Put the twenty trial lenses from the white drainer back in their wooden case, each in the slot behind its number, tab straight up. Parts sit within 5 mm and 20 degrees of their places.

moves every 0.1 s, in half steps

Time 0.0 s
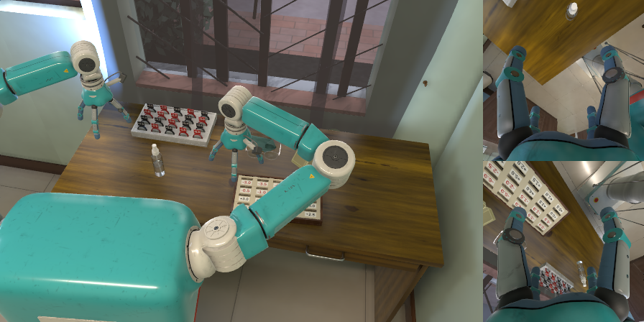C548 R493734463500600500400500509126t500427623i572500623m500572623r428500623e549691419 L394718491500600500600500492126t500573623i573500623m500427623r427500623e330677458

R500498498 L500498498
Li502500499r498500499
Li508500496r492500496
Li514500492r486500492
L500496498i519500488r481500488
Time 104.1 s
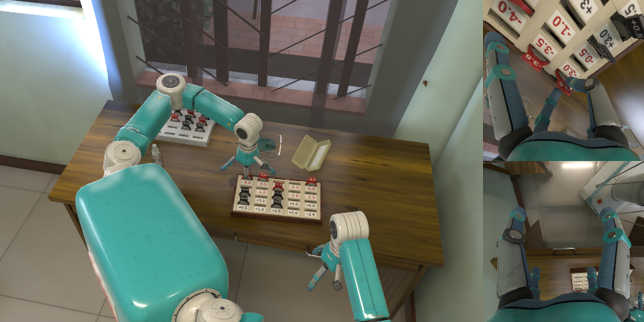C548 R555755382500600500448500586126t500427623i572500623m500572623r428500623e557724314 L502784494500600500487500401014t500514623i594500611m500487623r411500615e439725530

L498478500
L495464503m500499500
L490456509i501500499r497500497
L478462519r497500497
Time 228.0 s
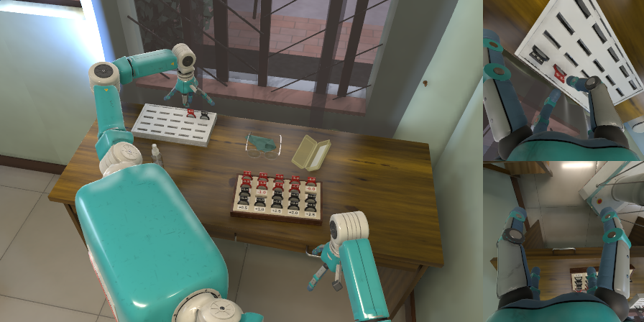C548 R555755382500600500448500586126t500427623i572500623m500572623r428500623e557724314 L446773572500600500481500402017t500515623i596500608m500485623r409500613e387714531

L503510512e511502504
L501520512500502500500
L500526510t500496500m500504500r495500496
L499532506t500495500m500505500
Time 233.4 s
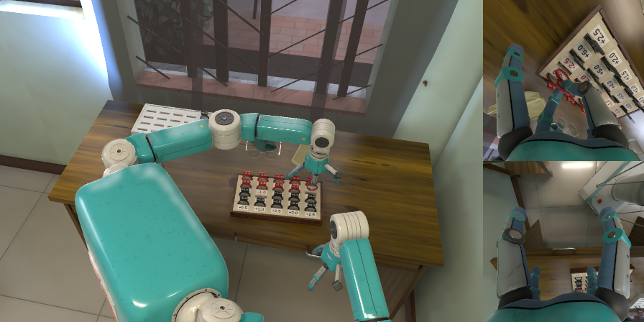C548 R555755382500600500448500586126t500427623i572500623m500572623r428500623e557724314 L556776478500600500487500401000t500506623i576500622m500493623r415500617e484725485

L497502497
L499506496
L499508496
L497508497
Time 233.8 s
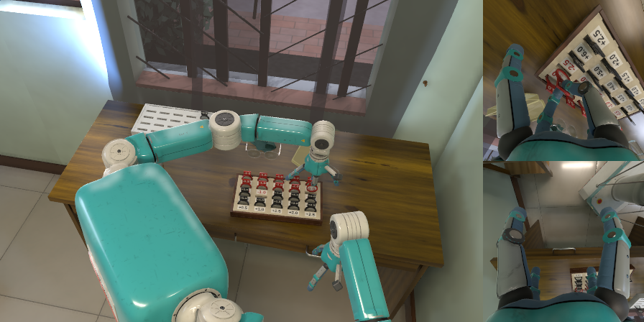C548 R555755382500600500448500586126t500427623i572500623m500572623r428500623e557724314 L556778477500600500487500401000t500506623i576500622m500493623r415500617e484726485

L498508498
L498508500
L500508500
L500508500
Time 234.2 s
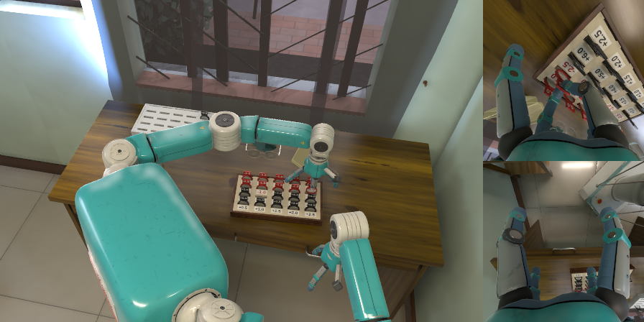C548 R555755382500600500448500586126t500427623i572500623m500572623r428500623e557724314 L556780477500600500487500401000t500506623i576500622m500493623r415500617e484727485

L498508498
L498508498
L498508500
L500508498
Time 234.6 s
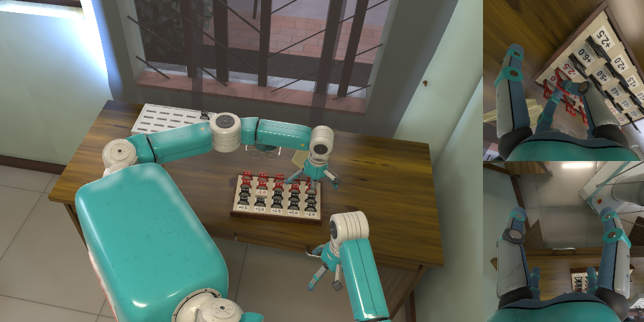C548 R555755382500600500448500586126t500427623i572500623m500572623r428500623e557724314 L556782477500600500487501401000t500506623i576500622m500493623r415500617e484728485

L500508498
L498506500
hold
hold
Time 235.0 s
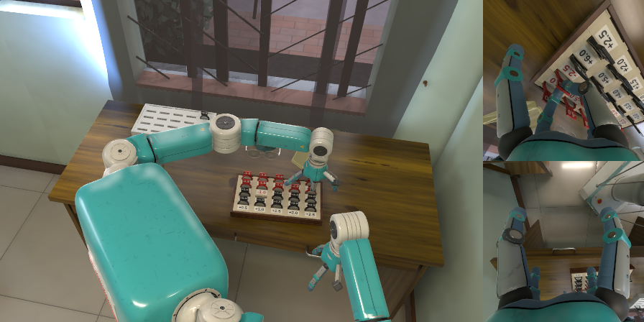C548 R555755382500600500448500586126t500427623i572500623m500572623r428500623e557724314 L556784477500600501487501401000t500506623i576500622m500493623r415500617e484729485

L500498498t500494496m500510494
Lt500497499m500505498
Lt500501500m500499500
Lt500502500m500498500
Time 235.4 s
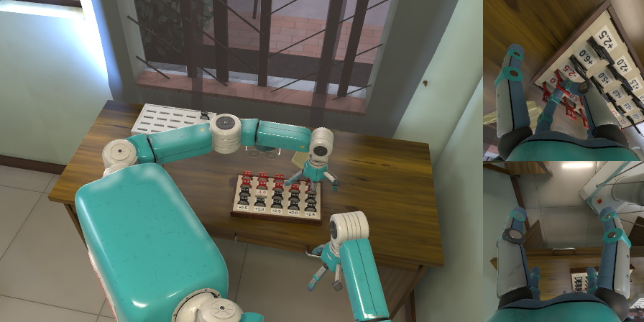C548 R555755382500600500448500586126t500427623i572500623m500572623r428500623e557724314 L556784477500600500487501401001t500507624i576500622m500493624r415500617e484729485

Lt500503500m500497500
Lt500504500m500496500
Lt500505500i508500496m500495500r496500497
Li512500493r494500496
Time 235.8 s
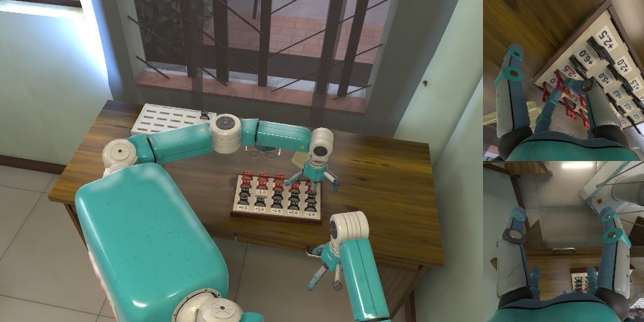C548 R555755382500600500448500586126t500427623i572500623m500572623r428500623e557724314 L556784477500600500487500401009t500511623i577500621m500489624r414500617e484729485

Li515500490m500498500r494500495
Lr495500496
Lt500501500i509500493m500499500
L498490500t500502500m500498500r496500497
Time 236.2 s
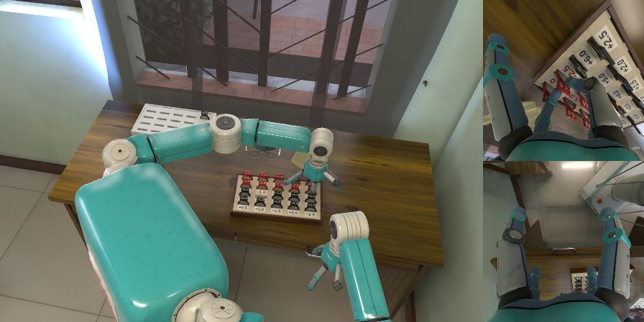C548 R555755382500600500448500586126t500427623i572500623m500572623r428500623e557724314 L556784477500600500487500401013t500513623i591500613m500487624r410500614e484729485

L498482500
L496470501i503500498r497500497
L491460506r497500497
L478460519r497500497
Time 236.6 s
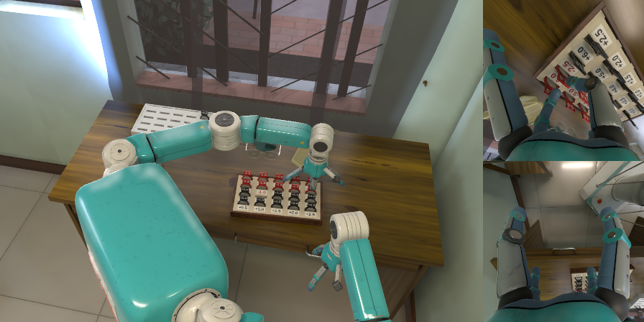C548 R555755382500600500448500586126t500427623i572500623m500572623r428500623e557724314 L555779478500600500487500401016t500515623i597500608m500485624r408500612e483726487

L464468531
L448480549r495500495
L434486560498502502500r497500497
L423490569r497500497
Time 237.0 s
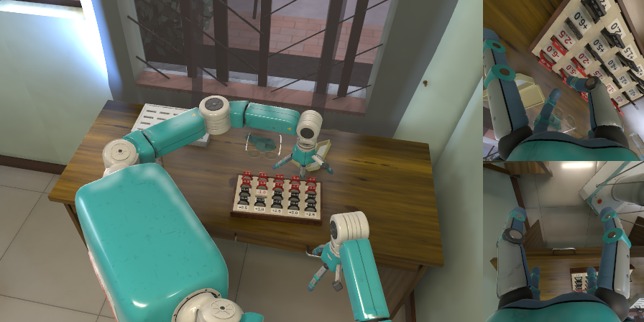C548 R555755382500600500448500586126t500427623i572500623m500572623r428500623e557724314 L547774486500600501487501401017t500515623i597500608m500485624r407500612e474724503

L420492574500502500500r497500497
L417492576500502500500r494500495
L416490574
L418488574r497500497
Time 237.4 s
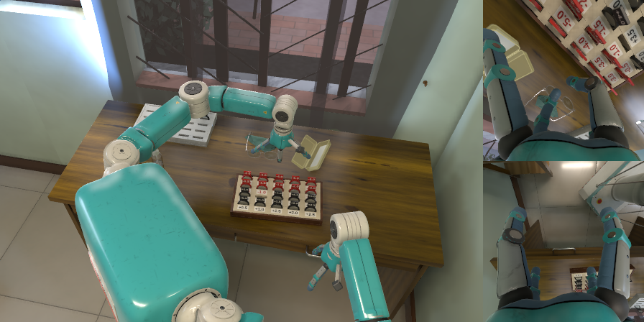C548 R555755382500600500448500586126t500427623i572500623m500572623r428500623e557724314 L528773504500600500486500401017t500515623i597500608m500485624r405500610e457724520

L420490574500502502500r498500498
L419492576
L419490576500502500500r498500498
L417490576498502500500r497500497
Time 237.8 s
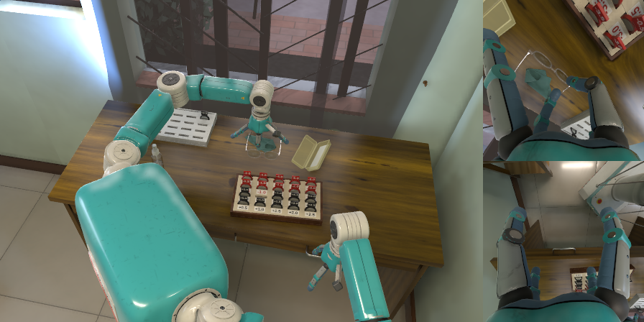C548 R555755382500600500448500586126t500427623i572500623m500572623r428500623e557724314 L510771521500600501484501401017t500515623i597500608m500485624r406500610e438722530

L418492574498502500500
L419494576500502500500
L421496575500502500500
L419496576500502500500
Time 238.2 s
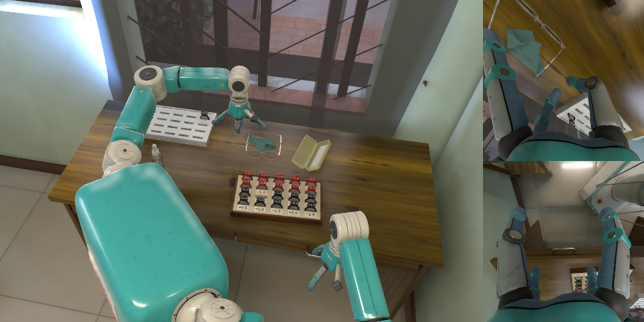C548 R555755382500600500448500586126t500427623i572500623m500572623r428500623e557724314 L493771537500600500483500402017t500515623i597500608m500485624r406500610e420721535

L419496576500502502500
L418496574
L420498574500502500500
L424498571
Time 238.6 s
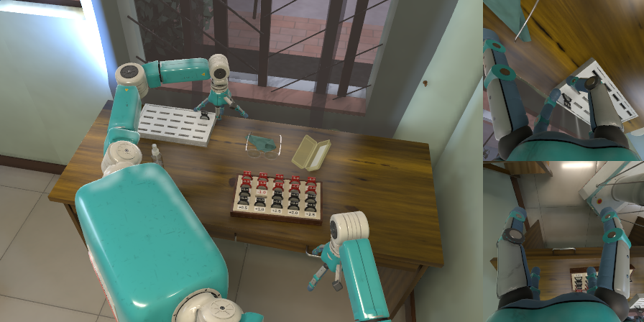C548 R555755382500600500448500586126t500427623i572500623m500572623r428500623e557724314 L475770554500600500481500402017t500515623i597500608m500485624r406500610e405719535

L431498565
L441500555
L451502544500502500500
L466506530
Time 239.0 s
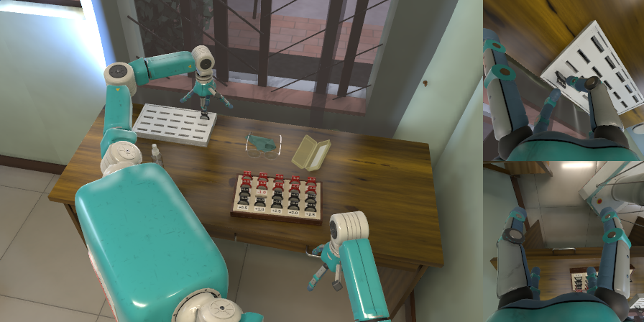C548 R555755382500600500448500586126t500427623i572500623m500572623r428500623e557724314 L462771566500600500480500402017t500515623i597500608m500485624r406500610e397717534

L481510517
L491510506
L497504503
hold
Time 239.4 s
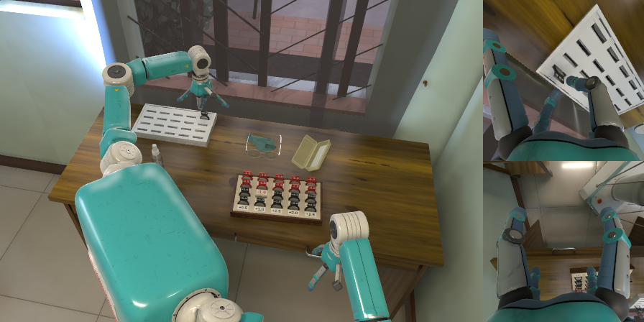C548 R555755382500600500448500586126t500427623i572500623m500572623r428500623e557724314 L460773569500600500480500402017t500515623i597500608m500485624r406500610e396718534

hold
hold
L499502504
L501510512
L501520514
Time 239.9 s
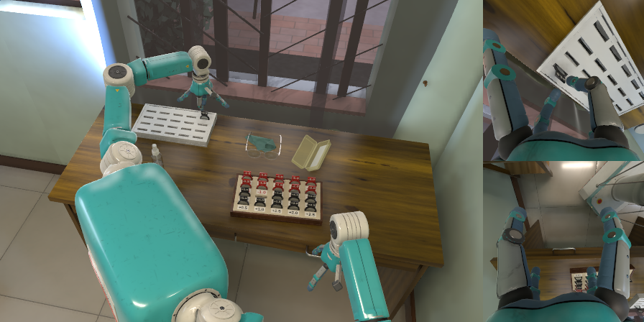C548 R555755382500600500448500586126t500427623i572500623m500572623r428500623e557724314 L460774570500600500480500402017t500515623i597500608m500485624r406500610e397719534

L503526512t500495500m500505500r498500498
L501532506m500506500
L498534502t500494500m500506500
L498526500t500494500m500507500
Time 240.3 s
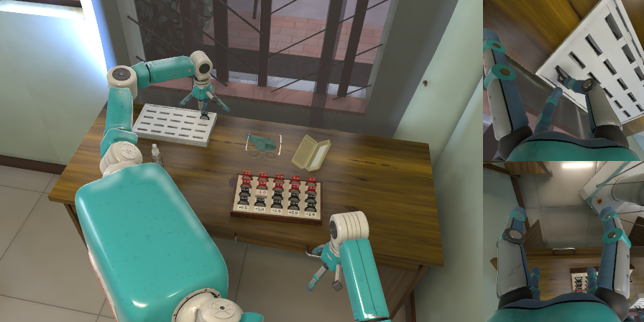C548 R555755382500600500448500586126t500427623i572500623m500572623r428500623e557724314 L460782572500600500480500402007t500510623i597500608m500489624r406500611e399721534

L498514498t500495500m500506500
L500504498t500494500m500506499
Lt500497498i499500501m500506496r498500498
L500500500500498500500t500494495i497500503m500511492r501500500
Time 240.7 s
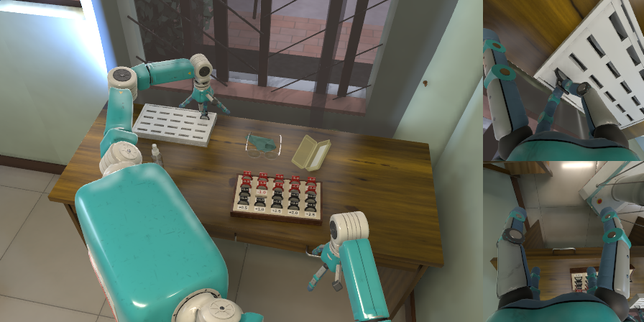C548 R555755382500600500448500586126t500427623i572500623m500572623r428500623e557724314 L460784572500600500480500402000t500506624i596500608m500492625r406500611e399722534

Lt500494495i494500505m500512492r504500503
Lt500492496i493500505m500512494r505500504
L498496498i494500505r504500503
L498488498i495500504r502500502
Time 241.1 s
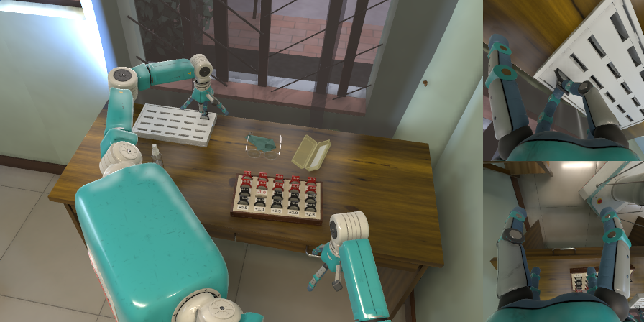C548 R555755382500600500448500586126t500427623i572500623m500572623r428500623e557724314 L460784572500600500481500402000t500506623i590500614m500493624r413500616e399722535

L498480500i494500504
L500462500
L502448498i497500502m500512493r501500500
L504438489i496500502r502500501
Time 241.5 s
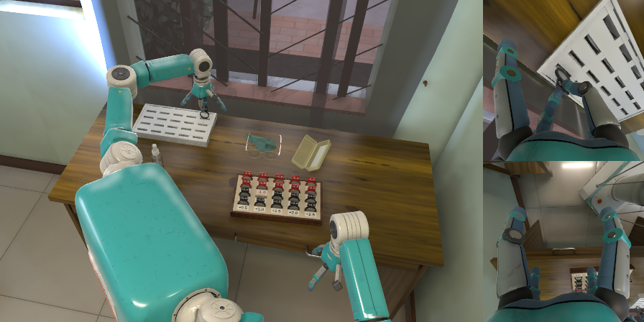C548 R555755382500600500448500586126t500427623i572500623m500572623r428500623e557724314 L460777572500600500481500402000t500506623i584500618m500493624r415500617e399720534

L508436480r503500502
L517448465r505500503
L525466449i497500502r504500502
L537480430i497500502r502500501e508486498
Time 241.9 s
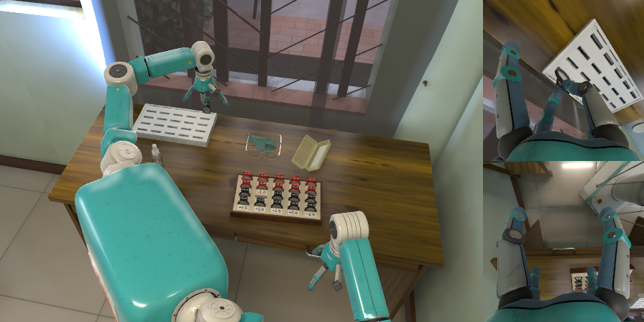C548 R555755382500600500448500586126t500427623i572500623m500572623r428500623e557724314 L464767565500600500481500402000t500506624i580500620m500493624r420500620e399717534

L544488414500498500500i497500501r501500500
L549492407i499500500r502500501
L550494405500498500500
L552496402i498500501r503500501
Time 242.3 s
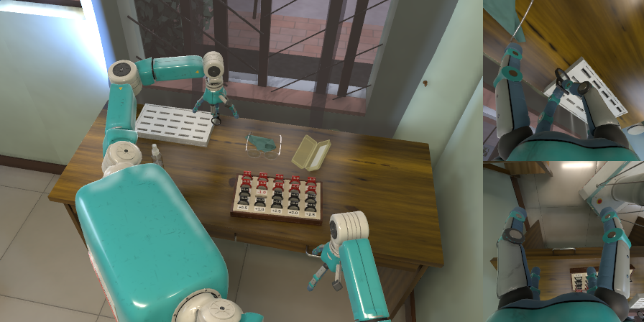C548 R555755382500600500448500586126t500427623i572500623m500572623r428500623e557724314 L475765545500600500482500402000t500506624i578500621m500493624r421500621e403716534

L552496402500498500500
L550496403
L550496405500498500500
L552496402500496500500
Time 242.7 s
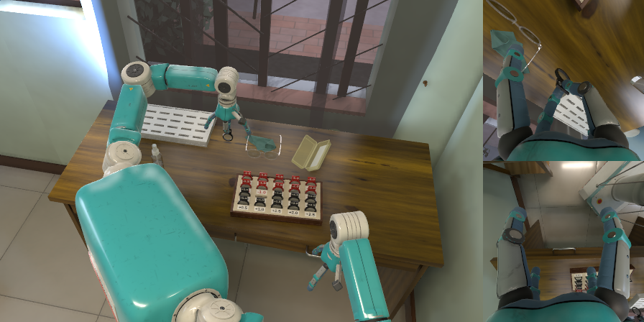C548 R555755382500600500448500586126t500427623i572500623m500572623r428500623e557724314 L486765524499600501483501401000t500506624i576500622m500493624r424500621e415718535

L552496402e572500492
L550496403498498498500
L552496402
L550496405500498500500
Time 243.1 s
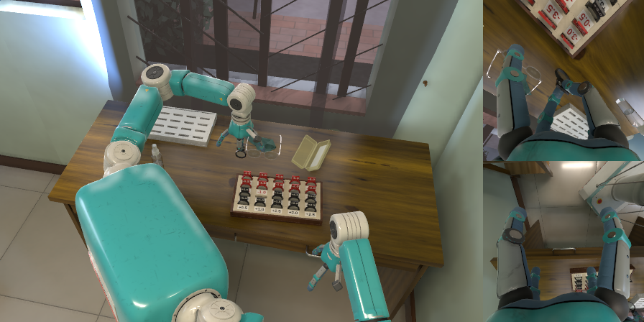C548 R555755382500600500448500586126t500427623i572500623m500572623r428500623e557724314 L497765503500600500485500401000t500506624i575500622m500493624r424500621e431718532

L550496405
L547500407500498500500
L544504414
L537508430500498498500
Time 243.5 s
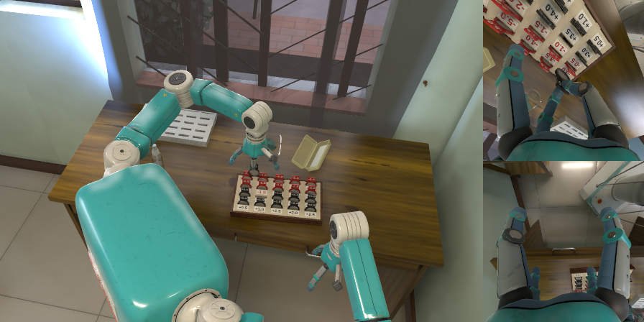C548 R555755382500600500448500586126t500427623i572500623m500572623r428500623e557724314 L507765485499600500487500401000t500506624i575500622m500493624r424500621e450719524

L530516444
L518530463
L510540479
L502536491
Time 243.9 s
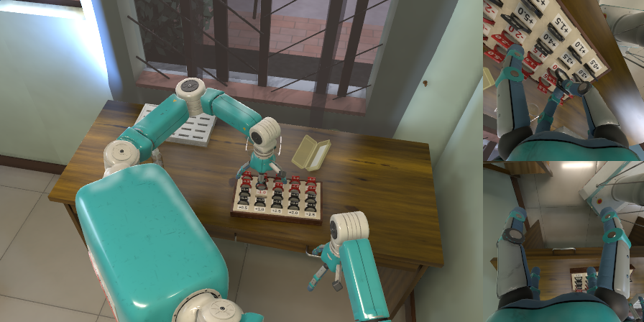C548 R555755382500600500448500586126t500427623i572500623m500572623r428500623e557724314 L513772474500600500487500401000t500506624i575500622m500493624r424500621e457723520

L499528496
L498514498
hold
L498498500
hold
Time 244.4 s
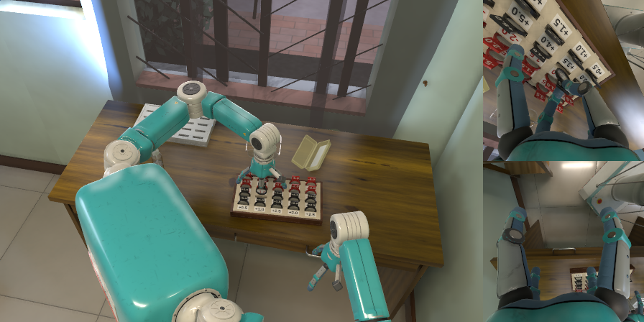C548 R555755382500600500448500586126t500427623i572500623m500572623r428500623e557724314 L513776474500600500487500401000t500506624i575500622m500493624r424500621e457725520

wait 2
L500500498
L500504498
L500506500
L498508500
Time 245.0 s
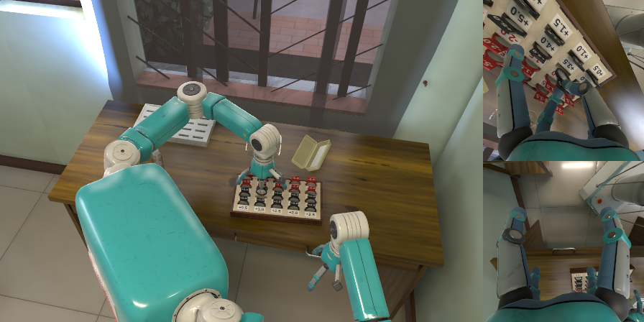C548 R555755382500600500448500586126t500427623i572500623m500572623r428500623e557724314 L513777474500600500487500401000t500506624i575500622m500493624r424500621e457726520

L498508498
L498508498
L500508498
L500508498
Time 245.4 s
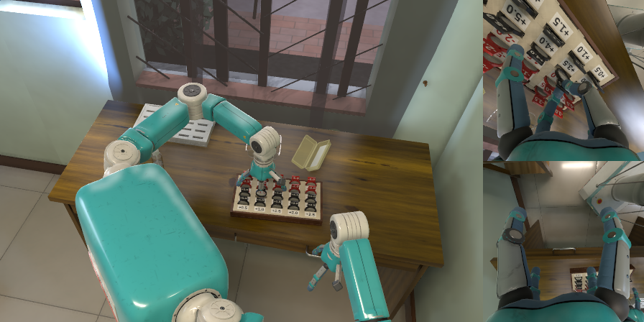C548 R555755382500600500448500586126t500427623i572500623m500572623r428500623e557724314 L513780474500600500487500401000t500506624i575500622m500493624r424500621e457727520

L498508500
L498510500
L498510498
L498508498
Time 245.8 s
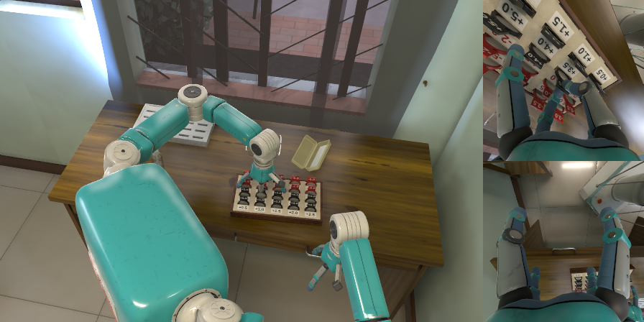C548 R555755382500600500448500586126t500427623i572500623m500572623r428500623e557724314 L513782474500600500487500401000t500506624i575500622m500493624r424500621e457729520

L498508498
L498506498
L498502498
hold
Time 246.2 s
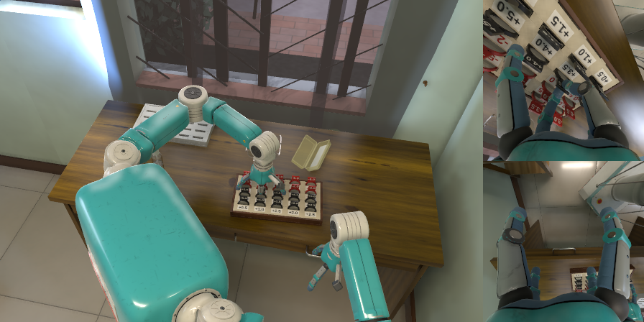C548 R555755382500600500448500586126t500427623i572500623m500572623r428500623e557724314 L513784474500600500487500401000t500506624i575500622m500493624r424500621e457730520

hold
Lt500493496m500509495r501500500
Lt500497498m500504498
Lt500501500m500499500r499500500
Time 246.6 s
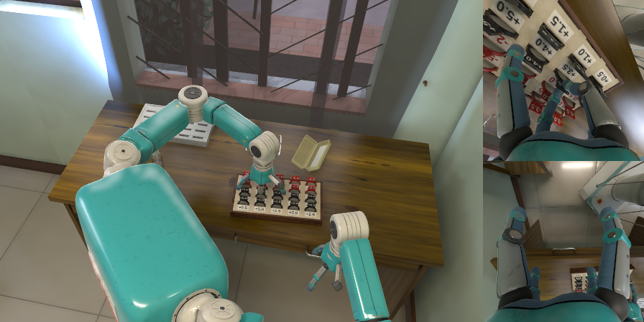C548 R555755382500600500448500586126t500427623i572500623m500572623r428500623e557724314 L513784474500600500487500401000t500506623i575500622m500493624r425500622e457730520

Lt500502500m500498500r499500500
Lt500503500m500497500
Lt500504500m500496500
Lt500505500i509500495m500495500r492500496
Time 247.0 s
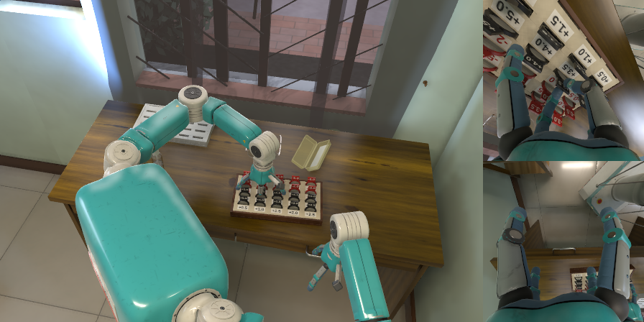C548 R555755382500600500448500586126t500427623i572500623m500572623r428500623e557724314 L513784474500600500487500401007t500510624i576500622m500489624r423500621e457730520

Li512500493r487500493
Li513500492m500498499r485500490
Li511500493
Lt500501500i509500493m500499500r496500497
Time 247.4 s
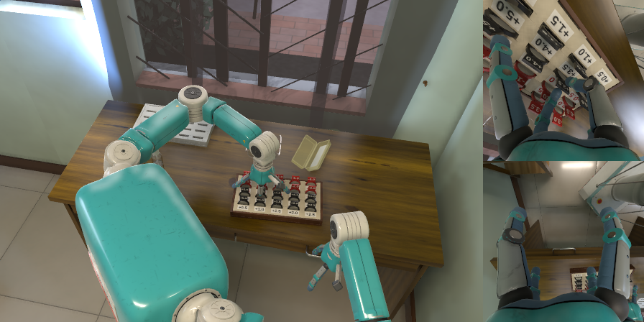C548 R555755382500600500448500586126t500427623i572500623m500572623r428500623e557724314 L513784474500600500487500401013t500513624i589500614m500487623r410500614e457730520

L500492500t500502500i507500495m500498500r497500497
L500482500
L500466500t500510500m500490500r497500497
L498452498t500512500i503500497m500488500
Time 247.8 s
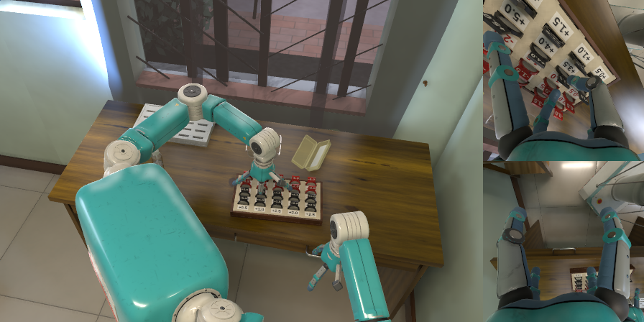C548 R555755382500600500448500586126t500427623i572500623m500572623r428500623e557724314 L513780474500600500487500401019t500517624i594500611m500484623r410500614e457728520

L499434494i503500497
L502418489
L505414478i502500498m500497500e516450482
L510418463e525448474
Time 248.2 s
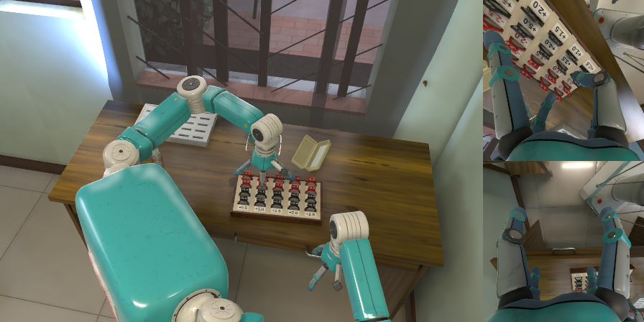C548 R555755382500600500448500586126t500427623i572500623m500572623r428500623e557724314 L514765471500600500487500401039t500526624i594500611m500474623r410500614e459719518

L514428445e533458464
L516440437i502500498
L516456437
L515470441i502500498
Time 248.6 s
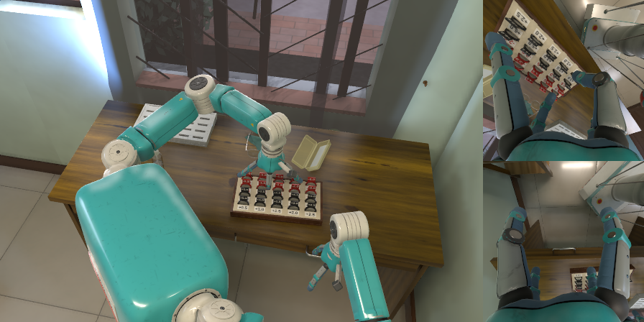C548 R555755382500600500448500586126t500427623i572500623m500572623r428500623e557724314 L518751457500600500487500401040t500527624i592500612m500473623r410500614e467711509

L510484455
L507492468i504500496
L504496481
hold
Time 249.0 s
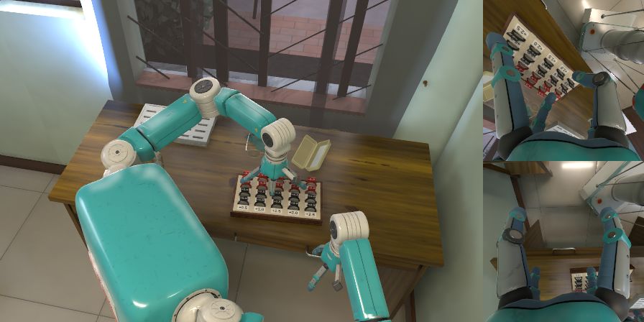C548 R555755382500600500448500586126t500427623i572500623m500572623r428500623e557724314 L519750451500600500487500401040t500527624i592500612m500473623r410500614e471710504

L500496498
hold
hold
hold
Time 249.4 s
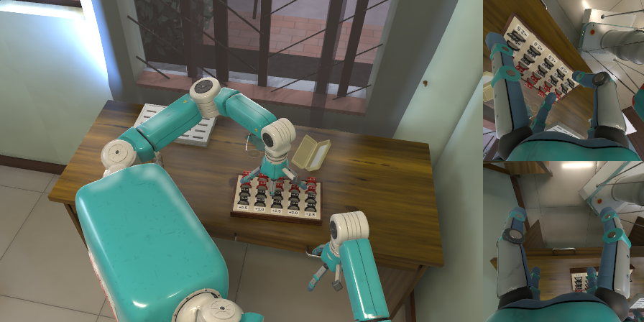C548 R555755382500600500448500586126t500427623i572500623m500572623r428500623e557724314 L519750451500600500487500401040t500527624i592500612m500473623r410500614e471710503

L498498498
hold
hold
hold
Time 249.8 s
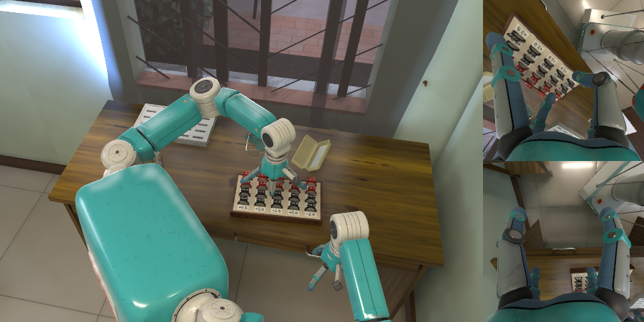C548 R555755382500600500448500586126t500427623i572500623m500572623r428500623e557724314 L519750451500600500487500401040t500527624i592500612m500473623r410500614e471710503

done
